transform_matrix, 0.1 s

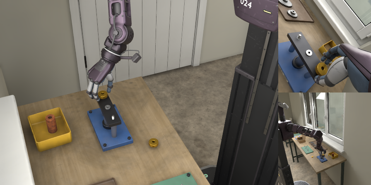R 368 -337 110, 0 0 -100, 100 0 0, 38, tips 12 14 104, 21 64 105, 5 65 105, -8 34 54, -18 33 49. Base. Camera 929 442 939, -51 -55 -65, -73 68 0
matrix: 0.001 1.000 0.003 0.368 1.000 -0.001 -0.001 -0.337 -0.001 0.003 -1.000 0.110; gripper: 0.038; thumb: 0.012 0.014 0.104; index: 0.021 0.064 0.105; middle: 0.005 0.065 0.105; ring: -0.008 0.034 0.054; little: -0.018 0.033 0.049
base: 0.000 0.000 0.000

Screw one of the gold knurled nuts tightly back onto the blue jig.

matrix: -0.477 0.879 0.008 0.368 0.879 0.477 0.009 -0.337 0.004 0.011 -1.000 0.111; thumb: 0.013 0.014 0.104; ring: -0.008 0.034 0.055; little: -0.018 0.033 0.050
